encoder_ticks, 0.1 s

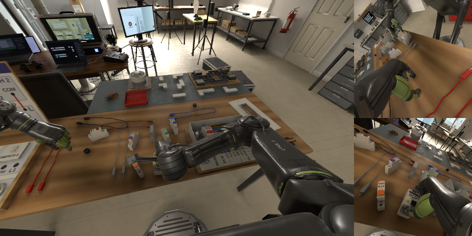R joints 66 19 -93 130 26 -100 114, 350 29 61, 2 24 -97, 100 -10 0, 25, tips 15 18 124, 16 72 125, 6 44 68, -10 40 61, -21 39 55. L joints 58 57 -48 58 103 -104 -105, 456 430 75, 0 1 -100, 25 97 1, 28, tips 15 -17 124, 15 -77 125, 6 -44 74, -10 -40 66, -21 -39 60. Torso joints 442. Camera 102 -10 562, 68 -11 -73, -16 -99 0
2794,2266,994,3523,2343,913,3346,25,15,18,124,16,72,125,6,44,68,-10,40,61,-21,39,55,2711,2696,1505,2710,3223,860,858,28,15,-17,124,15,-77,125,6,-44,74,-10,-40,66,-21,-39,60,442

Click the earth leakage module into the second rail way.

2800,2264,1006,3529,2355,903,3345,10,17,42,118,18,49,118,6,44,66,-10,41,58,-21,40,54,2710,2696,1505,2711,3223,860,859,29,15,-17,124,15,-77,125,6,-44,75,-10,-41,66,-21,-39,60,442
